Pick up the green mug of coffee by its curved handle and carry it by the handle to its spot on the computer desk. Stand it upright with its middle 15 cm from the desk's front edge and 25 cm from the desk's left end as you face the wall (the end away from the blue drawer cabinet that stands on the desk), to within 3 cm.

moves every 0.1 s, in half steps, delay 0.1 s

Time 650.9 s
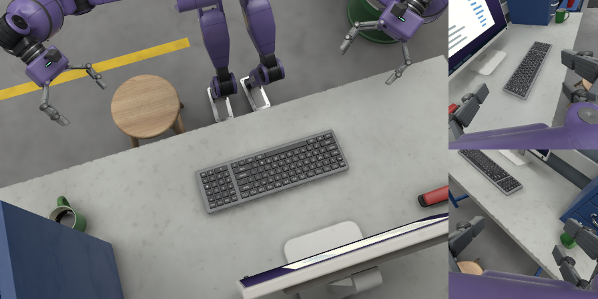C572 R407755362563555445439492422128e384772461 L585741381442546433423496564128e641788455

hold
R500496500 L500496500e506492508
R500486500e496480508 L500486500e514472522
R500472502e494462512 L500472502e518454530
R500460502e494452512 L500460504e518440532
R500450500498500500500e494446508 L500450502498500500500e518432528
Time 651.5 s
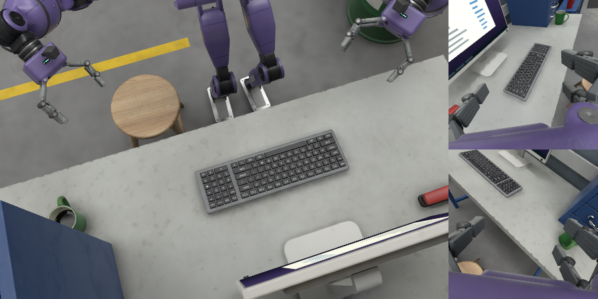C572 R407750362563555445439492422128e383768462 L585736382442546433423496564128e644782459

R500450500e494448506 L500448500e516432522
R500454500e496454504 L500452500e510440518
R500458500e496456504 L500458500e506446516
R498462500e498460504 L500462500e504452516
R500462500e498460502 L500462500e504452516
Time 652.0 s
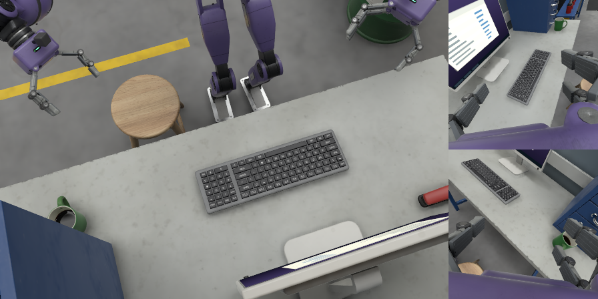C572 R407737362563555445439491422128e382754463 L585723382442545432423496564128e647765465

R500458500e498458502 L500456500e504448516
R500458500e496456504 L500456502e502446516
R500460500e498458504 L500458502e502448518
R500462500e498460506 L500460500e500448520
R500458500e496456506 L500460500e500444522
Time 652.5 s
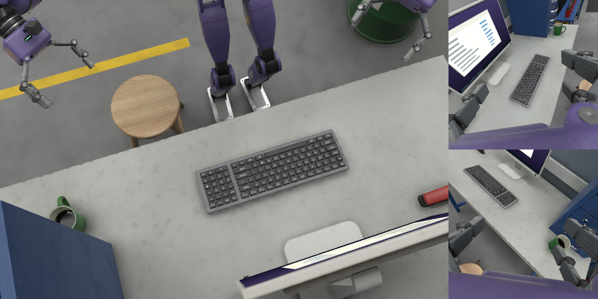C572 R407726362563555445439491422128e381742464 L585712382442545432423496564128e648751469

R500456500e496454506 L500458500e500440524
R500458500e496454506 L500462500e500440526
R500468500e496458508 L502470498e498446528
R500484498e498468508 L502486498e498458528
R500498498502500500500 L502500496502500500500e500474522
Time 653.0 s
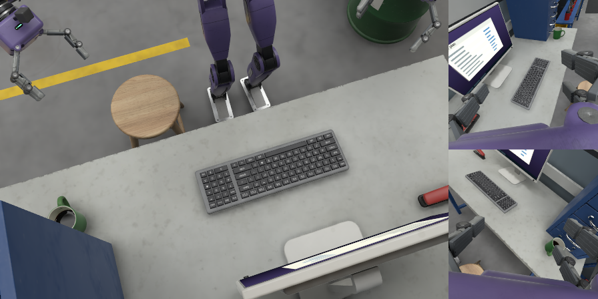C572 R407716362563555445439491422128e380730465 L585702382442545432423496564128e648735476

Le502488510
L500500500
hold
hold
R500504494498508498460
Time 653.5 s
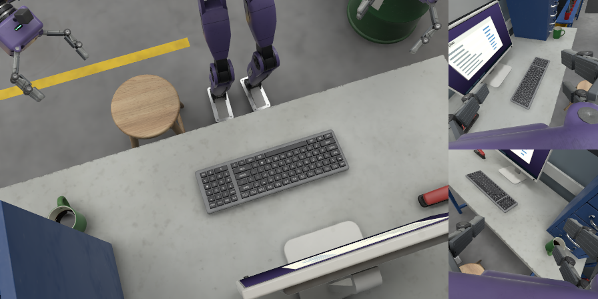C572 R407716362563556445439492421128e379728466 L585703381442546433423496564128e648732479

R500512488494518496460
R498518482490524492460
R498520480484528488460
R498520478482530488460
R498522480480530488460
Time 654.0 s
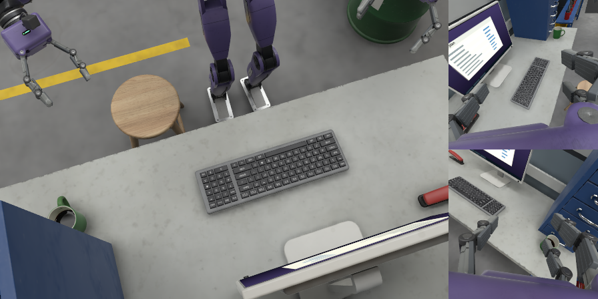C572 R407721358554546429424490436087e382736471 L585703381442546433423496564128e648732479

R498522480478530488460
R498522480476530488460
R498520480476528490460
R498522480476528490472
R498524480476528492500
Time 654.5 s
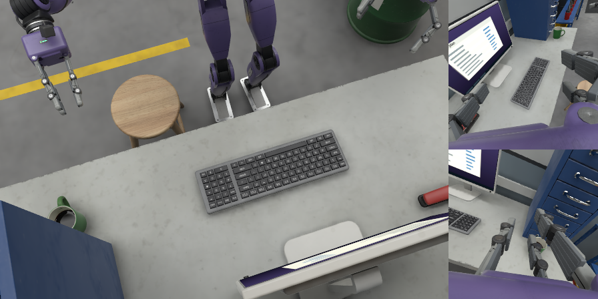C572 R406727352535524410408488461026e392753479 L585702381442546433423496564128e648732479

R496524480478530492500e566574504
R496524480478530494500
R498524480478530496500
R498526480478532498500e620596463
R496528478480534498500e654604439
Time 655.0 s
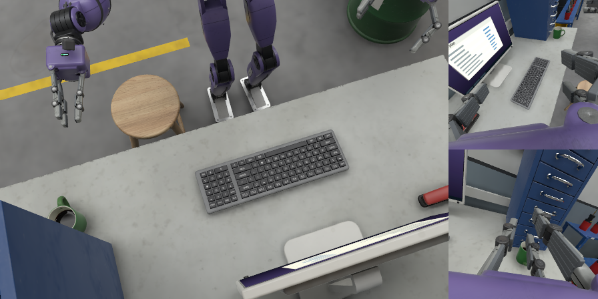C572 R406733346509502400401489491024e411773480 L585702381442546433423496564128e648731479

R498532476484534498500e664586431
R498534476486536500500e654558439
R496536476490536500500e646538441
R496538476494538500500e644522437
R496538474498538498500
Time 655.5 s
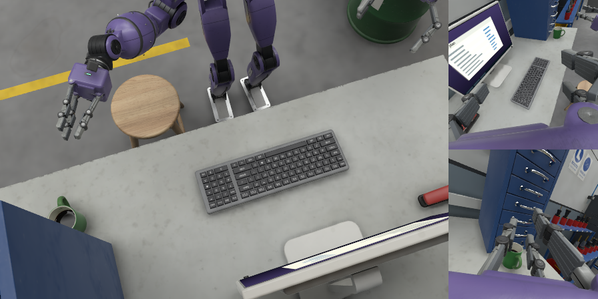C572 R405742340476488404404491525024e452793464 L585702381442546433423496564128e648732479

R496540474500540496500
R496540476504540494500
R496542476508538492500
R496542478510536490500
R496542478512536488500
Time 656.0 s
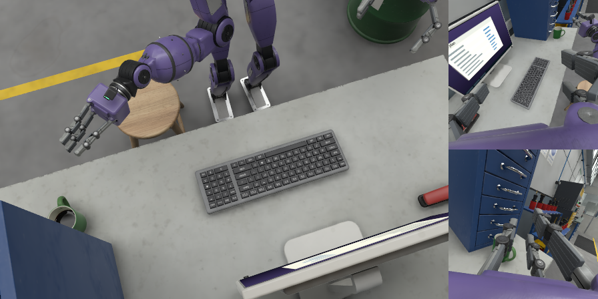C572 R404753333444493417418493556024e490790443 L586702381442546433423496564128e648732479

R496540478514536486500
R496540480514536482500
R496540482512534480500
R496540482512534480500
R494540482512534480500
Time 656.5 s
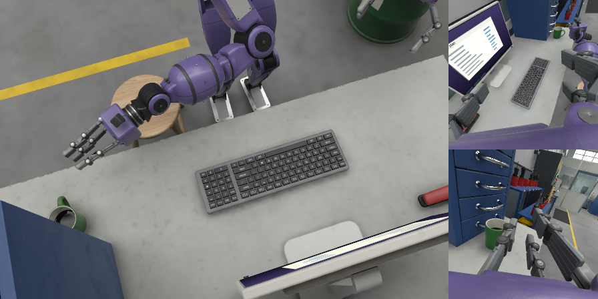C572 R404763328422510438438496578024e518766418 L586702381442546433423496564128e648732479

R496540480510534478500
R498542480508534476500
R502544480508532474500
R502550476508524474500
R500552472508516474500
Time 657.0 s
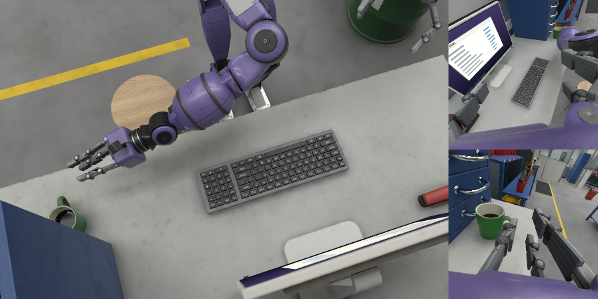C572 R404773322411530464463499593024e523722388 L586702381442546433423496564128e648732479

R498548476506510480500
R500536480504504486500
R500522490
hold
hold
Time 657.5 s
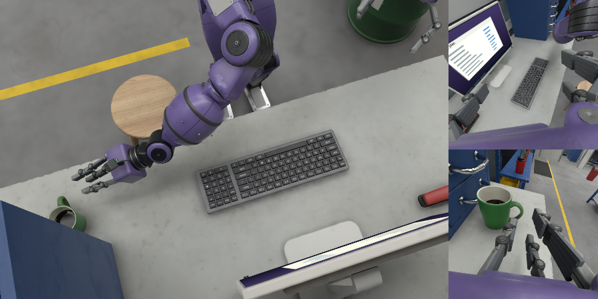C572 R404783317414542471468499595024e511708377 L585702381442546433423496564128e648732479

hold
R488508494
R474516488
R462522484
R454524482
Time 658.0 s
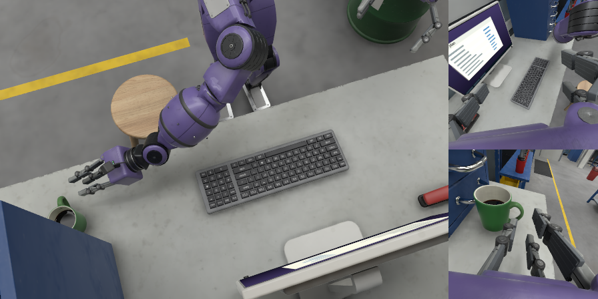C572 R400785315414542471468499595024e508709376 L586702381442546433423496564128e648732479

R450526480500498500500
R448526480
R454524482
R462520486
R472514490
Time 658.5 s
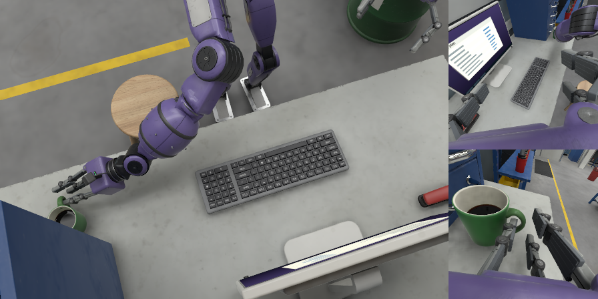C572 R387792310414542471468499595024e494717372 L585702381442546433423496564128e648732479

R480510494
R490504496
hold
hold
hold
R500500500498500500476
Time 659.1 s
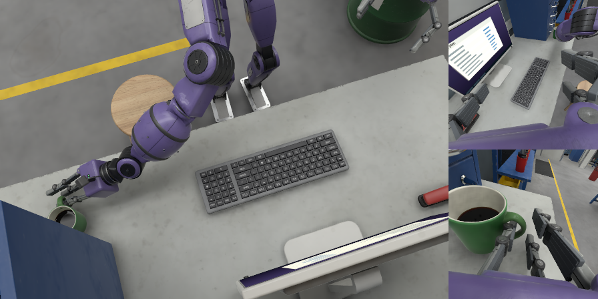C572 R383793309414542471467499594024e489719372 L585702381442546433423496564128e648732479

hold
hold
hold
hold
hold
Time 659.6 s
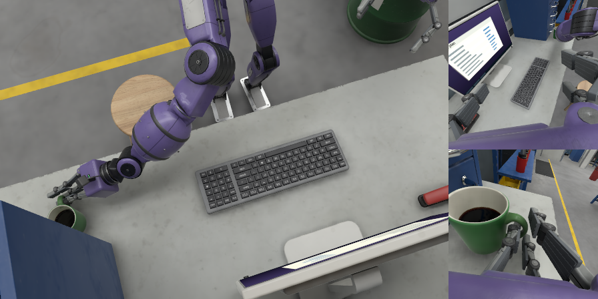C572 R383793309414542470467500594006e489720372 L585702381442546433423496564128e648732479

hold
hold
R500494504
R502484510
R506468514500500500500
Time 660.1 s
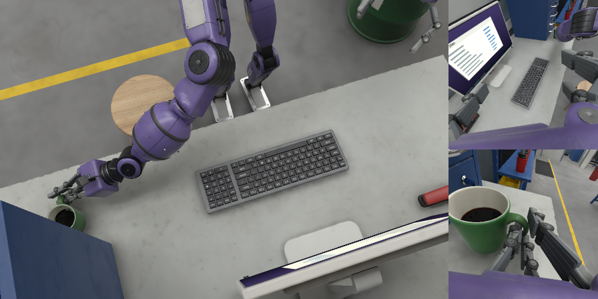C572 R383793309414542470467500594005e490719372 L585702381442546433423496564128e648732479

R510452516
R516448518
R516452518
R512466514
hold
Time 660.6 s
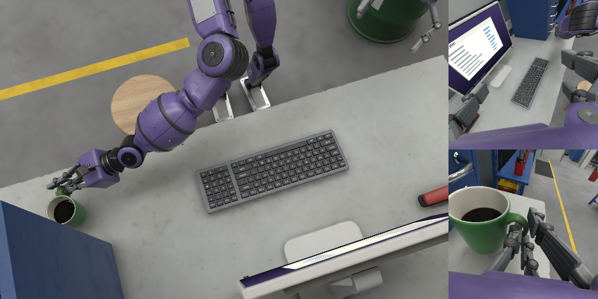C572 R386783314414542470467499594005e498712373 L585702381442546433423496564128e648732479

R500496500
hold
hold
hold
Re498494498
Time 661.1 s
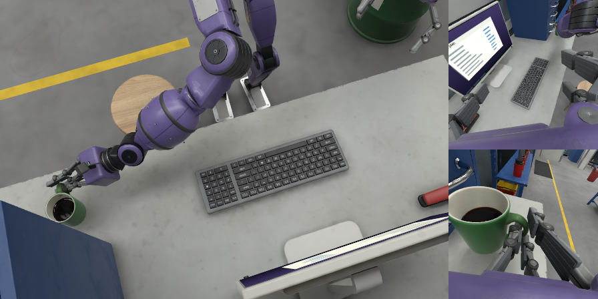C572 R387781314414542471467499594005e499711373 L585702381442546433423496564128e648732479

R502498500496500498500e494488496
Re492484496
R502498502e490482496
Re490484494
R510496504498494500500
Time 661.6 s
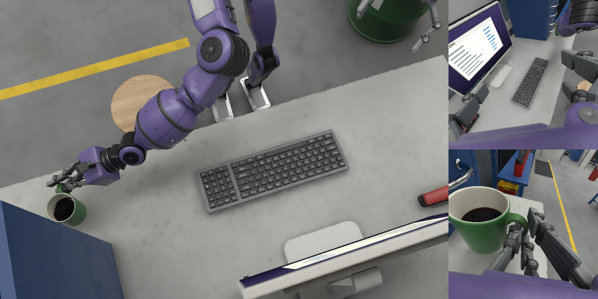C572 R387781314414542470467500594005e497707372 L585702381442546433423496564128e648731479

R522496508498486500500
R532492514498480502500
R540490516498476502500
R550492516498470502500e565670602
R558490512498466502500e539656608
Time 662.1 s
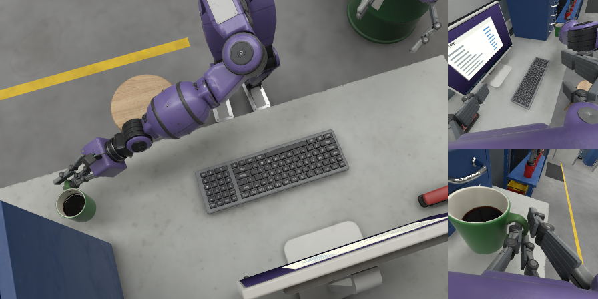C572 R393780317420543458454500589005e512727382 L585702381442546433423496564128e648732478

R560492508496462502500
R558492508496462502500
R556494508496462502500
R556492506498462502500
R556494506498462500500
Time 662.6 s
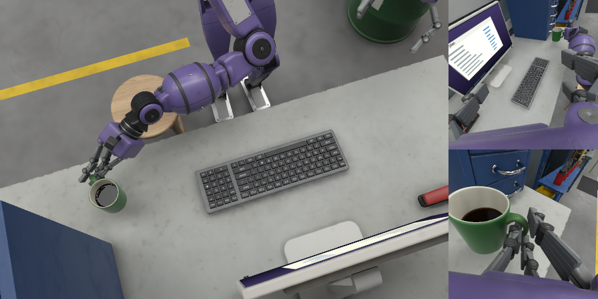C572 R410779320439543433426500567005e518759408 L585702381442546433423496564128e648732479

R556494506496462500500
R556494504496462502500
R556494504498464502500
R558494502498464500500
R560494502498462500500
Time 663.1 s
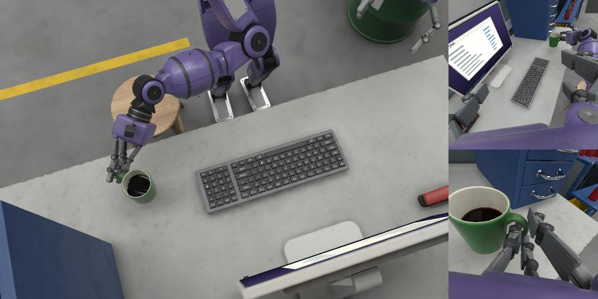C572 R427779321467542416407500537005e515771421 L585702381442546433423496564128e648732479

R562494502496462500500
R564494500496462500500
R566494500498462500500
R568494500498462500500
R570494502498464498500
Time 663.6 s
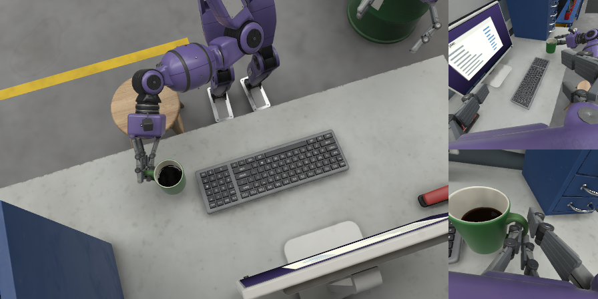C572 R446779322499542409400500501005e511777428 L585702381442546433423496564128e648732479

R574494502498464498500
R578494502498462500500
R582494502498462500500
R588494504498462498500
R592496507498462498500
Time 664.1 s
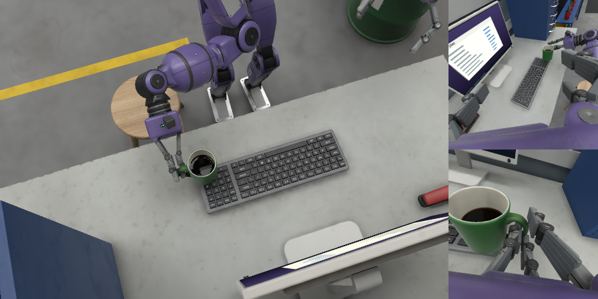C572 R469779324531542415406499466005e509779431 L585702381442546433423496564128e648732479

R598494509498462498500
R602492509498462500500e482514512
R606494513500466500500e462526524
R606498517500468498500e454530528
R608494519498470496500e454526524
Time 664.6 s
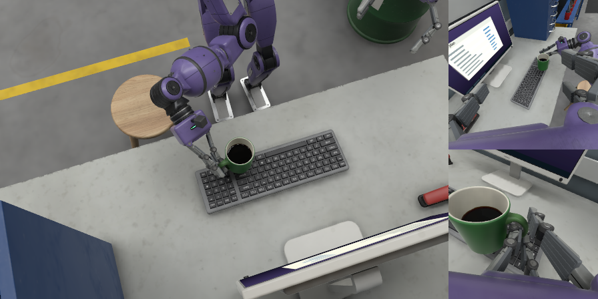C572 R497779327558543430423499436005e506782435 L586703381442546433423496564128e648732479

R608496521500472498500e454524520
R606496523500476498500e456520518
R606496525500480498500e456516514
R606498527500484498500e468512514
R604498529500488498500e480508512
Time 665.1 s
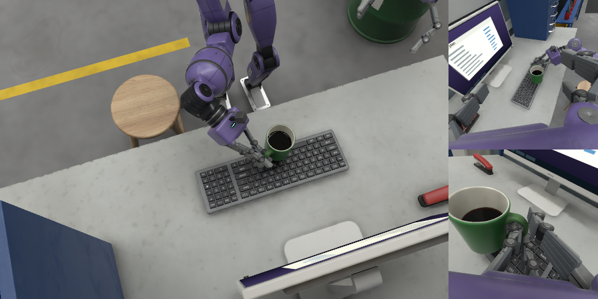C572 R527779333573542446441499419005e495788442 L585702381442546433423496564128e648732479

R604496531500492498500e492506514
R602494531e500502514
R602496531e500502512
R602496533e514498512
R602496533e516496506
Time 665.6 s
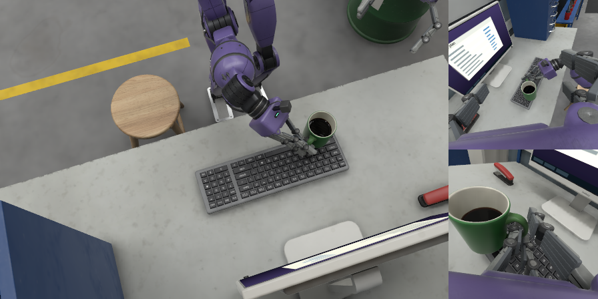C572 R557779342576543451447499416005e494789447 L585702381442546433423496564128e648732479

R604494533e522492504
R604496533e520492498
R604496533e528490498
R602496533e544484506
R604496533e538484496
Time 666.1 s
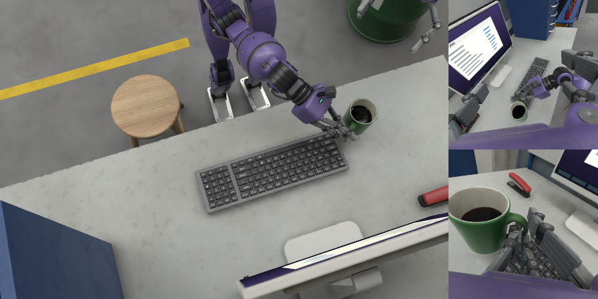C572 R586779352576543451446499416005e501787450 L585702381442546433423496564128e648732479

R604504533e536484494
R600514531e544480504
R586524526e538482506
R568536520e514490490
R540544510500498498500e494500484
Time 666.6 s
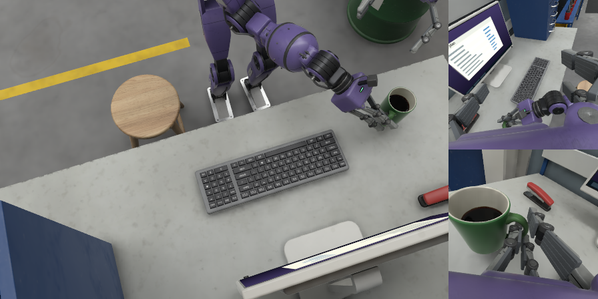C572 R613783361576543451446499416005e512782451 L586702381442546433423496564128e648732479

R514544502e490504490
R500534496500500498500e490506494
R496520496
R498508498
R498502498502500498500
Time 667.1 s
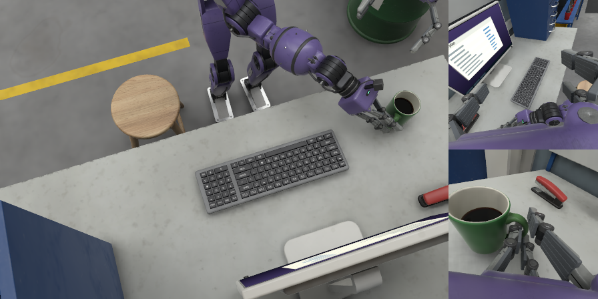C572 R619793363577542451447498415005e511783450 L586702381442546433423496564128e648732479

hold
R498498498
R500500500502500500518
R498500500
hold
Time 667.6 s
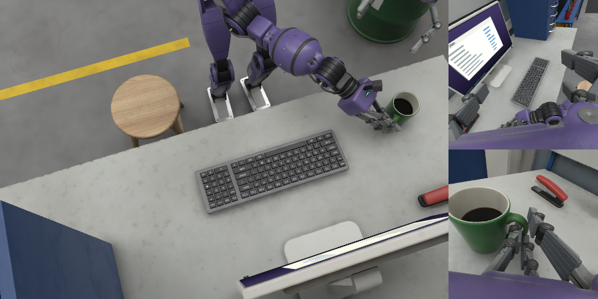C572 R619794363577542452447500415005e510783449 L586702381442546433423496564128e648732479

R498498502
R496500502
R496498502
R494498504
R480490512
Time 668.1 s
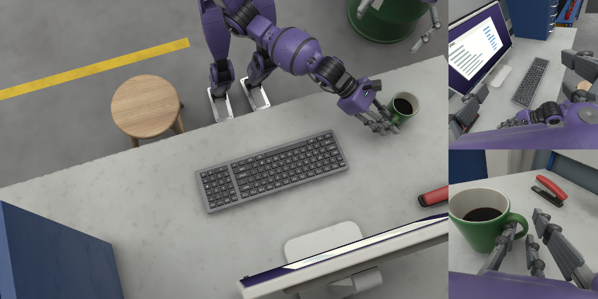C572 R618793363577542452447500415024e510783450 L585702381442546433423496564128e648732479

R462480522
R442468536
R426458546e456522550
R420454550e452520550
R422458548e454518546
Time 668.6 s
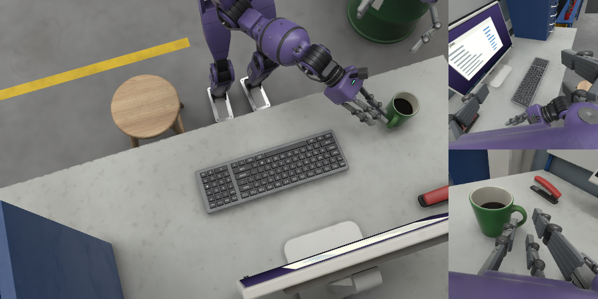C572 R606786371577542452447500415024e503787459 L586702381442546433423496564128e648732479

R448472534e470510530
Re488504510
R500498500
hold
hold
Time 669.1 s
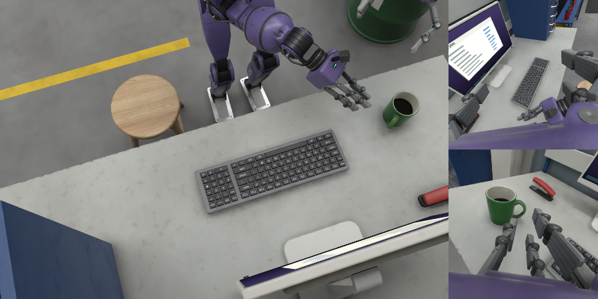C572 R595780378577542452447500415024e497790466 L585702381442546433423496564128e648732479

hold
hold
hold
hold
hold
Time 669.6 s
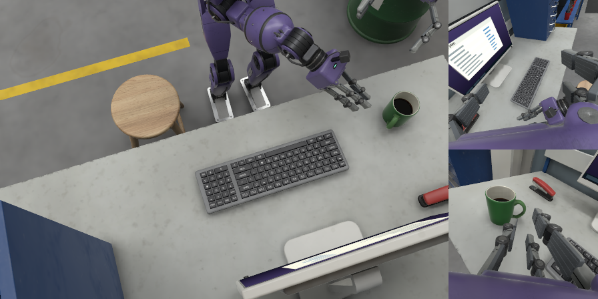C572 R595780378577542452447500415024e497790466 L585702381442546433423496564128e648732479

hold
hold
hold
hold
hold
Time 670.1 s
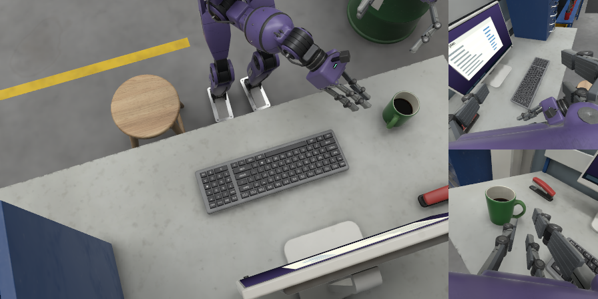C572 R595780378577542452447500415024e497790466 L585702381442546433423496564128e648732479

hold
hold
hold
hold
hold
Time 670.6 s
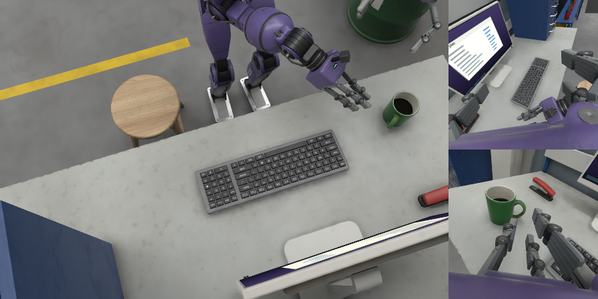C572 R595780378577542452447500415024e497790466 L585702381442546433423496564128e648732479

done
